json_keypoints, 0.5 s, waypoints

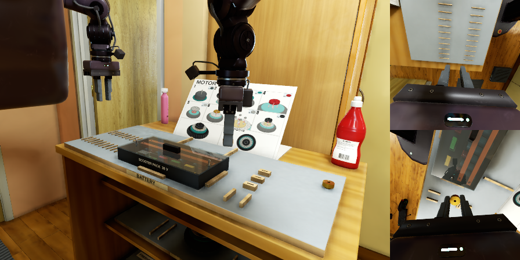R 448 -162 118, 0 -1 -100, 88 47 0, 23. L 471 342 157, -1 0 -100, -100 -1 1, 23. Base. Camera -24 -410 280, 78 57 -26, 59 -80 3
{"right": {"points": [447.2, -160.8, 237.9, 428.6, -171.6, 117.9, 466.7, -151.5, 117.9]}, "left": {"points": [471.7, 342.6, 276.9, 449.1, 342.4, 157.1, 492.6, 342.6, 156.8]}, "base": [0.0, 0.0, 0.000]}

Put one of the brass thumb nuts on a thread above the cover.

{"right": {"points": [428.8, 40.6, 237.5, 421.2, 33.8, 117.5, 436.4, 46.7, 117.4]}, "left": {"points": [472.0, 343.7, 276.5, 449.2, 343.4, 156.6, 492.6, 343.7, 156.3]}, "base": [-0.1, 0.1, 0.000]}
